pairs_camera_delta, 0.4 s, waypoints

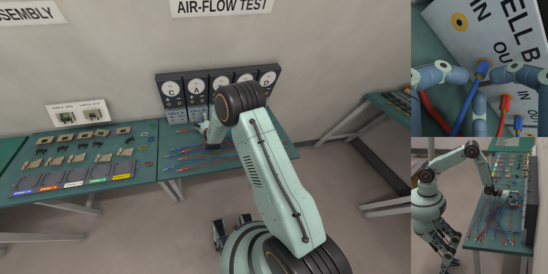R -10 -110 881, -16 -55 82, 82 -53 -19, 27, tips 0 -22 133, 18 10 133, -19 11 132. Base. Head -10 54. Camera 693, 0 -59 -81

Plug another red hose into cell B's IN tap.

position x=+0 y=-6 z=-64 rotation rx=-0.6 ry=-8.7 rz=-5.7 grip=+1 thumb thumb_x=+0 thumb_y=+0 thumb_z=+0 index index_x=+0 index_y=+0 index_z=+0 middle middle_x=+0 middle_y=+0 middle_z=+0 | base forward=+0 left=+0 turn_left=+0.0 | head pan=-0.1 tilt=-0.1
